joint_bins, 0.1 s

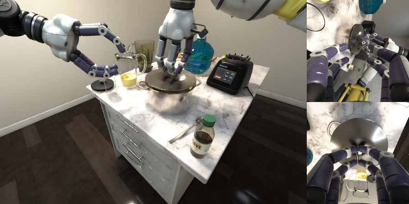R joints 119 30 -88 87 106 -101 -68, 727 -194 189, 17 1 -99, -61 79 -9, 2, tips 29 -14 232, 29 13 232, -29 13 232, -29 -15 233. L joints 118 44 -99 94 -26 49 -51, 724 54 252, 7 -90 -44, 3 -44 90, 70, tips 29 48 234, 29 -48 234, -29 -48 235, -29 48 234. Torso joints 444. Camera 163 -14 415, 80 -13 -58, -16 -99 0

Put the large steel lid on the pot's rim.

127 128 128 129 128 128 128 0 128 128 128 128 128 128 128 128 128 128 128 128 128 128 128 128 128 128 128 88 128 128 128 128 128 128 128 128 128 128 128 128 128
